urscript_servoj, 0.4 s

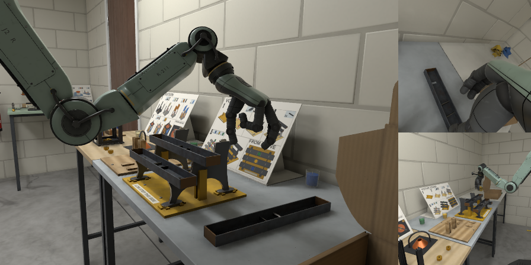R joints 1 24 103 -27 -99 37, 675 -86 186, 1 0 -100, 66 -75 1, 64, tips 19 15 149, 30 97 150, 8 97 150, -13 48 80. Torso joints 750. Base. Camera 292 -689 329, 37 91 -18, 93 -38 1
servoj([0.0144, 0.4229, 1.7959, -0.4672, -1.7230, 0.6475])
rq_move(114)
set_thumb([0.019, 0.015, 0.149])
set_index([0.030, 0.097, 0.150])
set_middle([0.008, 0.097, 0.150])
set_ring([-0.013, 0.048, 0.080])
set_torso([0.750])
set_base([0.000, 0.000, 0.0000])

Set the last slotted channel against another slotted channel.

servoj([0.0550, 0.4936, 1.5159, -0.5798, -1.6543, 0.9413])
set_index([0.031, 0.097, 0.150])
set_middle([0.008, 0.098, 0.150])
set_ring([-0.013, 0.048, 0.079])
set_base([0.000, 0.000, -0.0001])
